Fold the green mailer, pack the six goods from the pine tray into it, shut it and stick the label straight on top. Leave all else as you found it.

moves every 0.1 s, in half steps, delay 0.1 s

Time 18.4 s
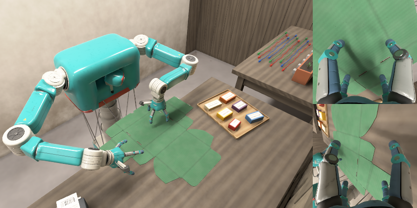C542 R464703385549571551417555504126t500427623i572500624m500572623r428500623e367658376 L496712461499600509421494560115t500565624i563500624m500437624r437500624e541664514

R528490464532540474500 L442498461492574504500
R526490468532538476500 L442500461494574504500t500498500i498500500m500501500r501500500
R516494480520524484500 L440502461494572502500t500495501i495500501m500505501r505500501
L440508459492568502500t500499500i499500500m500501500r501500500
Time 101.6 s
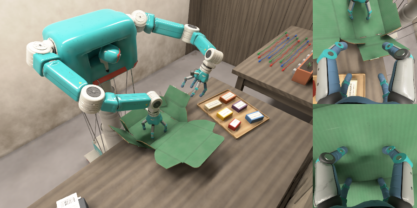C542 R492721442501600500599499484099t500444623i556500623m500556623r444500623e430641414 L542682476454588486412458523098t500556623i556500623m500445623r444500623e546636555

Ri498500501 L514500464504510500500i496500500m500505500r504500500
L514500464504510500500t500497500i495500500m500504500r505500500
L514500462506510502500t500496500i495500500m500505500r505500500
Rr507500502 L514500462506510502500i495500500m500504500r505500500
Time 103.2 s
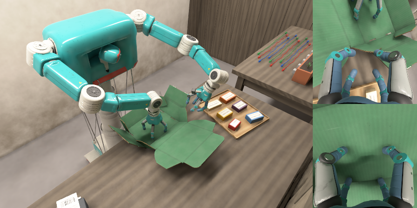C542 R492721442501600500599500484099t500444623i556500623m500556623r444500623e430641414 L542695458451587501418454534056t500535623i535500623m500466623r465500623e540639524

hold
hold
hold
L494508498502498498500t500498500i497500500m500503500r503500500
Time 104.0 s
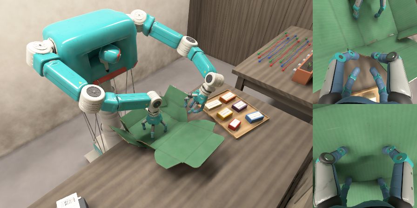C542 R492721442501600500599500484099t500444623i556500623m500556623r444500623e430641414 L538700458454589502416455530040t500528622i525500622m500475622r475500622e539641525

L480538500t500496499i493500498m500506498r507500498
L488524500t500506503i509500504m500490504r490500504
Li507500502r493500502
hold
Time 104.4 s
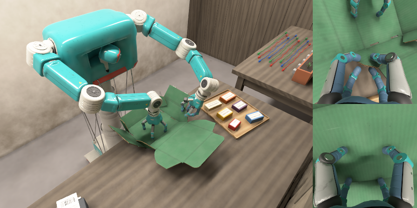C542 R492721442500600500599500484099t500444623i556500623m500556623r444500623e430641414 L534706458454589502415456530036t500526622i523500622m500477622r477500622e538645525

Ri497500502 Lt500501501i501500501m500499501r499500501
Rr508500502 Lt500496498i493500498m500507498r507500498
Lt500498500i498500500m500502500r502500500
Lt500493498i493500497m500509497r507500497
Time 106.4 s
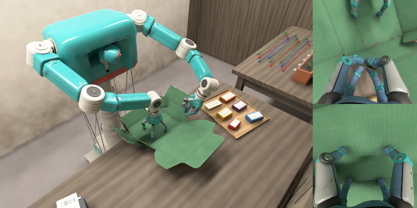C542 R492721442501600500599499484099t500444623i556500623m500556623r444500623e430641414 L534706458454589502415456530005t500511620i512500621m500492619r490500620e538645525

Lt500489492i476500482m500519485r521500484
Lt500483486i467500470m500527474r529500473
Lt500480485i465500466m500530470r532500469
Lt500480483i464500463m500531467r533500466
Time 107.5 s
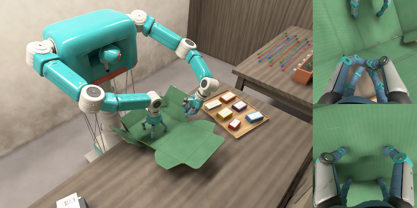C542 R492721442501600500599500484099t500444623i557500623m500556623r444500623e430641414 L534706457454589502415456530000t500507617i511500620m500494618r492500619e538645525

hold
R490476500r508500502
R484430500e490456464 L500500502502498498500
R486394498i500500501r501500500e492434458 L486492498506488484500
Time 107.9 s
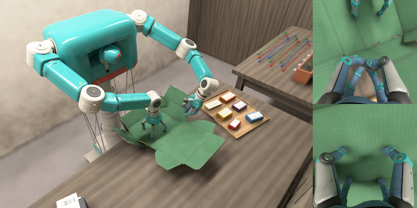C542 R491720442500600500599500484099t500444623i555500624m500556623r447500624e430640413 L534707458454589502415456530000t500507617i510500620m500493619r492500619e538645525

R478388498i502500499r495500499 L472488498512478468500
R458396486 L468490498514472462500
R438408465i502500499r495500499 L468494500510472460500
R419430447500500500500 L468500510494478460500
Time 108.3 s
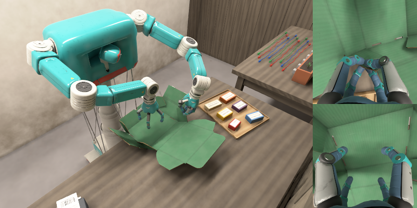C542 R486697440500600500599500484099t500444623i555500624m500556623r447500624e426627402 L531705457473596503405472515000t500507617i510500620m500493619r492500619e540643527

R403444437 L466508520480484460500
R397452435e401460433 L464514526474488460500
R397458433504506500500t500498501i502500500m500502501r498500500e387460439 L464520526472490460500
R401472435512526492500t500498500m500502500 L464526526472490460500
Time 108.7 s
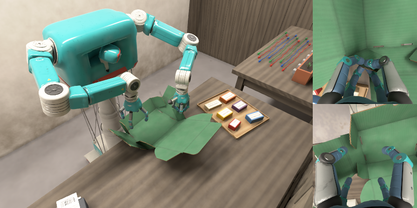C542 R466684427501600500599499483099t500444623i556500623m500556623r444500623e406617387 L525704459504599490400504502000t500507617i510500620m500493619r492500619e542642535

R403486441522546484500t500497500i503500500m500503500r497500500 L466530526472488460500
R417500451528558480500 L470534524472490460500
R434512463530564478500t500497500i504500500m500503500r496500500 L474538520472490464500
R446516471530564478500i503500500 L480536512480482476500
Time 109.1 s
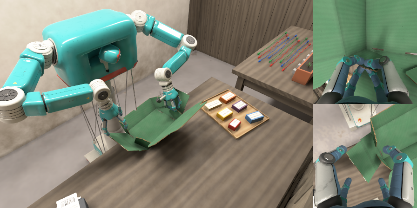C542 R446681415513598512589494454104t500441623i558500623m500559623r442500623e374615377 L518705464535588468406533490000t500507617i510500620m500493618r493500619e541648541

R448518473530564478500t500497500i503500500m500503500r497500500 L486530500490474492500e478528472
R448520471530564478500i502500500r498500500 L494524488502464508500e487504452
R450520473530564476500t500497500i503500500m500503500r497500500 L500516480510458518500e489492442
R450520477530564476500i503500500m500503500 L500512480514454524500e493482442
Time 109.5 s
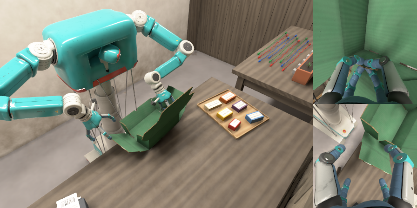C542 R434684409538590521555497416110t500438623i562500623m500562623r438500624e346616381 L514707464549581467413539469001t500507617i510500620m500493618r493500619e537654536

R450520477530564476500t500497500i503500500m500503500r497500500 L498512482514454528500e489488450
R450520475530564476500i503500500m500503500r497500500 L498514484512458526500
R454518479528560478500 L500518488510466522500i465500465
R474508488518538486500 L502526496506480514500
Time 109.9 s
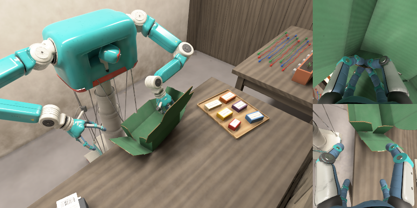C542 R423689403563576515509512401117t500435623i565500623m500565623r435500623e326612390 L513708460542590489422529445001t500508617i510500619m500493618r493500619e534651525

R494500496 L504534502
L504536506
R504500498
hold
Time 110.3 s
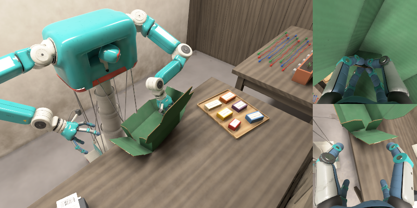C542 R419690402570571510494520402119t500434623i567500623m500566623r433500623e322612393 L513708458539592493426527438002t500508618i510500619m500493618r493500619e533652523

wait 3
R506498498
R508500496
hold
hold
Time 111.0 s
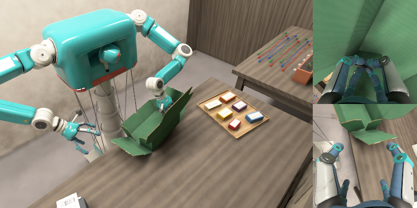C542 R420690402570571510494520402119t500434623i567500623m500566623r433500623e322612393 L513708458539592493426527438002t500508618i510500619m500493618r493500619e533652523

R504504498
R508532494494504496500t500498500i501500500m500502500r498500500 L504534508
R512562490488508492500 L504532508
R514578488486510490500t500496500i503500500m500503500r497500500 L504530508
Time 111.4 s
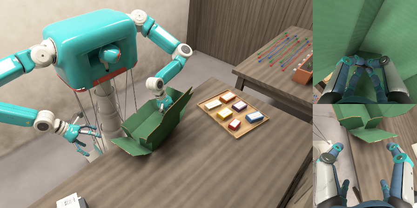C542 R421695401571570507493517402121t500433623i567500623m500567623r432500623e322616393 L513708458539592493426527438002t500508618i510500619m500493618r493500619e533652523

R516590486484514488500 L504528508
R522590494486512486500i502500500m500502500 L504526508
R532570518492504486500
R542546538498498484500
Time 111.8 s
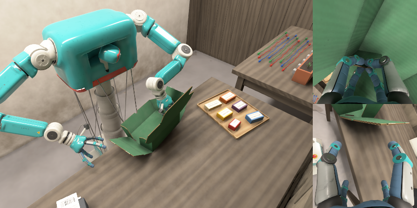C542 R425714400578563495486509401126t500430623i570500623m500570623r430500623e319643401 L513708458539592493426527438002t500508618i510500619m500493618r493500619e533652523

R545526545504494484500
R540508542504492490500t500499500i502500500m500501500r498500500
R530486532502494498500
R524474524502500504500t500498500m500502500r498500500
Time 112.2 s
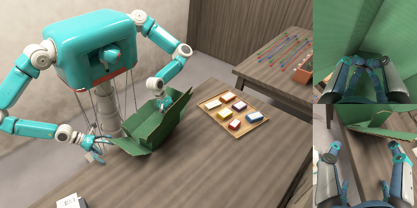C542 R433718409583555499491512401126t500429623i571500623m500571623r429500623e323658407 L513708458539592493426527439002t500508618i510500619m500493618r493500619e533652523

R522476524500504508500
R522482528500506510500
R524488532498508510500
R526492532496512510500
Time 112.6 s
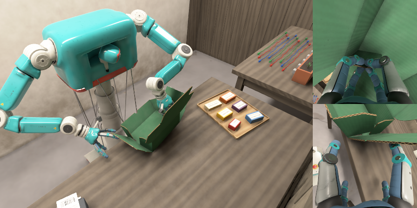C542 R437714414580559497488511401126t500427623i572500623m500573623r427500623e325661408 L513708458539592493426527439002t500508618i510500619m500493618r493500619e533652523

R524492532494514512500
R522486530490516516500m500499500e538552530
R522482526484518520500e552552529
R520482520486516518500
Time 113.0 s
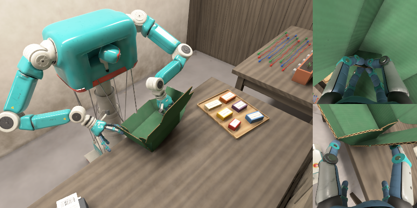C542 R442712421572567484476503403126t500427623i572500623m500573623r427500623e331672415 L513708458539592493426527439002t500508618i510500619m500493618r493500619e533652523

R512488510492510510500
R504496502t500501500
hold
hold
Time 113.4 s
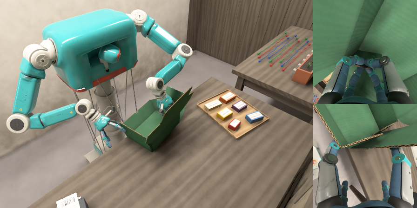C542 R444710423567571476470496405126t500428623i572500623m500572623r427500623e338679419 L513708458539592493426527439002t500508618i510500619m500493618r493500619e533652523

hold
Ri501500500
R500500500t500500501
hold
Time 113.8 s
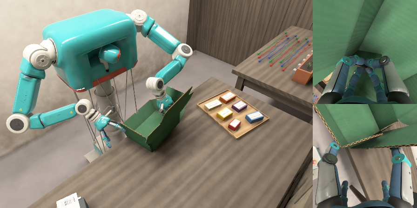C542 R444710423567571476470496405126t500428623i572500623m500572623r427500623e338678419 L513708458539592493426527439002t500508618i510500619m500493618r493500619e533652523

hold
hold
R514494498498494496500t500502500i497500501m500496501r503500501
R526492496494488492500t500510502i485500504m500484504r515500504
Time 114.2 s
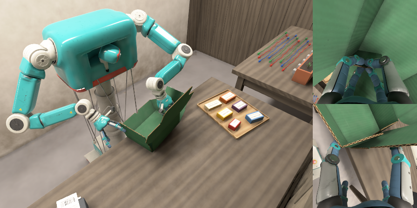C542 R444710423567570476470496405126t500428624i572500624m500572623r427500623e338678419 L513708458539592493426527439002t500508618i510500619m500493618r493500619e533652523

R532490494494486490500t500524505i464500505m500463505r537500505
R534490492494486490500t500540502i441500496m500442495r559500496
R532490492492486490500t500542496i440500485m500441484r560500485
R530492492492484492500t500532492i459500481m500460482r541500481
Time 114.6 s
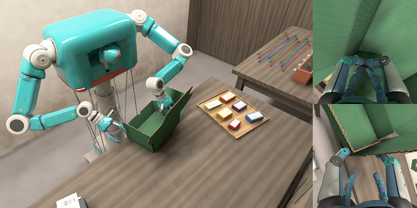C542 R451708422574564480480493402058t500457628i529500627m500528626r471500627e340677416 L513708458539592493426527438002t500508618i510500619m500493618r493500619e533652523

R528494494496482494500t500509495i493500495m500494497r507500495
R524496494498480498500t500468500i540500506m500539507r461500506
R520496498500476502500t500465500i545500507m500544508r455500507
R516498498500478504500t500459496i545500504m500545504r455500504
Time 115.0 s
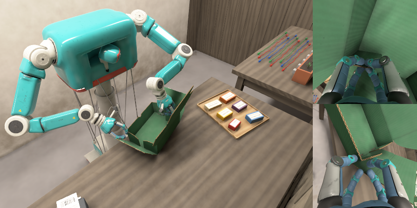C542 R456707422579561490494490401051t500460625i524500622m500524622r476500622e343674410 L513708458539592493426527438002t500508618i510500619m500493618r493500619e533652523

Rt500479498i533500500m500533500r467500500
Rt500491500i520500499
Rt500501502r490500499
Rm500503499 L502498500500500500500
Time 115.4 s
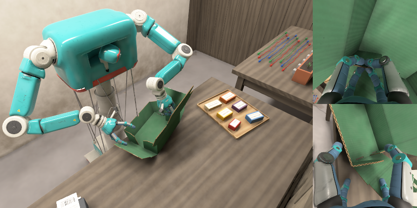C542 R457707422579562495502490400117t500432622i563500624m500563624r437500624e345670405 L513708458539592493426527438002t500508618i510500619m500493618r493500619e533652523

Rm500501499
hold
hold
hold
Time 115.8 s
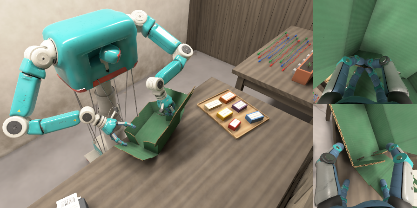C542 R457707421579562495502490400117t500434623i565500623m500565623r435500623e345670405 L513707458540592493426527438001t500508618i510500619m500493618r493500619e533652522

R500498500
R500498500500498500500 L498510502500500504500
L496526508502500506500
R502498502500492502500 L498532510504500506500
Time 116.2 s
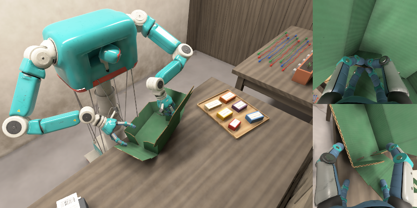C542 R457707421579562496502491400117t500434623i565500623m500565623r435500623e345670404 L513708458539592493426527438002t500508618i510500619m500493618r493500619e533652523

R510498500500482504500
R516500498500476506500 L498532508
R518500498500474506500
R516498498502474506500t500501500i499500500r501500500
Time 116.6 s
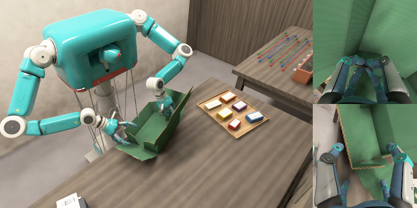C542 R459707422577564506516491402117t500434623i565500623m500565623r435500623e349665399 L513708458539592493426527438002t500508618i510500619m500493618r493500619e533652523

R516498498502476508500
R514500500502480512500t500503501i497500501m500496501r503500501
R512500504504484518500t500511501i485500502m500483502r516500502
R510500504506486522500t500503500i498500500m500497500r502500500e550454469
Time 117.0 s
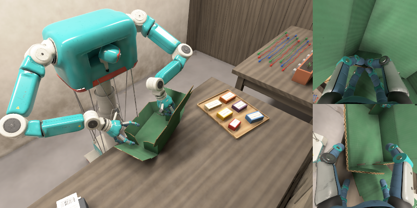C542 R462707422570569520533494406113t500437624i563500624m500563623r437500624e356655390 L513708458539592493426527438002t500508618i510500619m500493618r493500619e533652523

R508500506506486524500t500513501i480500501m500480501r520500501e552456473
R508502506506488524500t500523499i466500496m500467496r534500496e550464481
R510502506506488522500t500537494i448500486m500449486r552500486
R510500504506490522500t500493498i512500498m500513498r487500498
